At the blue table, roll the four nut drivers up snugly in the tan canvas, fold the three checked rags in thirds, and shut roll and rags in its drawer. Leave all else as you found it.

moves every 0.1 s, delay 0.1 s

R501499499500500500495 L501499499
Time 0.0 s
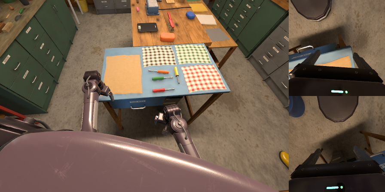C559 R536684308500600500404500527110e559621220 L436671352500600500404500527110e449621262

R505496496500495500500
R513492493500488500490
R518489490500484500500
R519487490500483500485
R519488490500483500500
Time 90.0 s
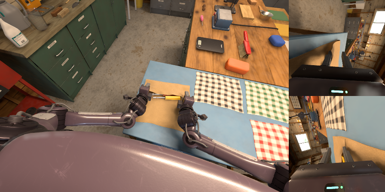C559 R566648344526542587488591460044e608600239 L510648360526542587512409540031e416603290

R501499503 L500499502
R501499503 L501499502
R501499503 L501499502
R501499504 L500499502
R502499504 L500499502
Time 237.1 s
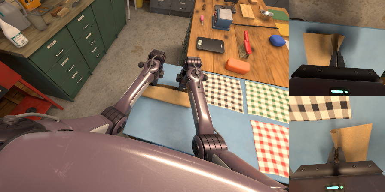C559 R560651355501600503472503404009e559609264 L520650366501600503529497596002e471608289

R498480493506500498500 L498481494506500498500
R498481492505500498500 L497481493505500499500
R498480490505500499500 L497480491504500499500
R497480488504500499500 L497479488504500499500e490503498
R496480486503500499500 L496480487504500499500e489503499
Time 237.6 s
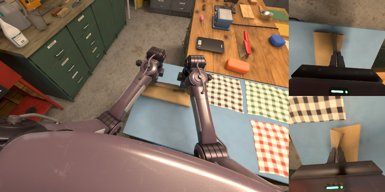C559 R559641352503599513472513405009e561613258 L519641364504599512528487595002e467612286

R496480486503500499500e508503494 L496480487503500499500
R497480487504500499500 L496480487503500499500
R498479490503500499500 L497479490503500499500
R498478492 L497478492502500500500
R498478495501500499500 L498478495
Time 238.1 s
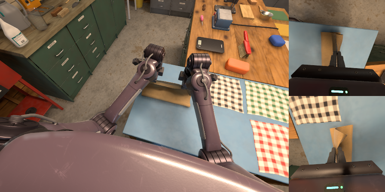C559 R557628345505598519473520406009e564615254 L517628357506598519528480594002e461614285

R499479498 L499479498
R501484503499500500500 L500484503
R502490508498500501500 L502490507499500500500
R504499512498500501500 L504499512498500501500
R505505514498500500500 L504505515497500501500
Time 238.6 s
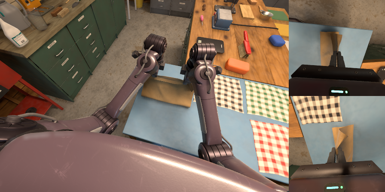C559 R557620347505598518473519406009e564612259 L518620359506598518528481594002e463611289

R505508515498500500500 L504508515
R504509514498500501500 L504508514498500500500
R504509513498500501500 L503510513498500501500
R504511512498500500500 L504511513498500501500
R504512512498500500500 L503513512498500501500
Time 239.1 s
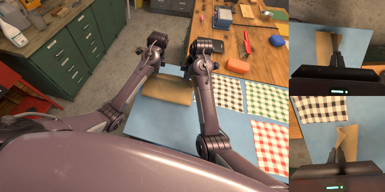C559 R560626355504599513473514405009e562608265 L520625367504599513529486595002e468608293

R504513512498500501500 L503512512498500501500
R503513510497500501500 L503513510498500501500
R502515509 L502515509498500501500
R502515508498501500500 L502516508498499500500
R503515507497500501500 L502515507498500500500
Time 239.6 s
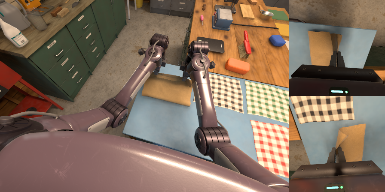C559 R561634362503600508472508404009e561605270 L522634374502600508528492595002e473604296

R502515506498500501500 L502515506498500501500
R501516504498500500500 L501516504497500501500
R501516503498500500500 L500515503498500501500
R501515502498500501500 L500515502498500501500
R501513501498500501500 L500514501498500500500
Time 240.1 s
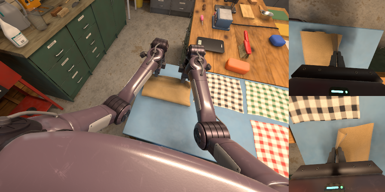C559 R562643365501600503472503404009e560602273 L523643377501600503529497596002e476601298

R500512500 L500512500498500500500
R500511499499500500500 L500511499
R500510498 L499510498499500501500
R499509498 L498509498
R499508497500500500500 L499508498
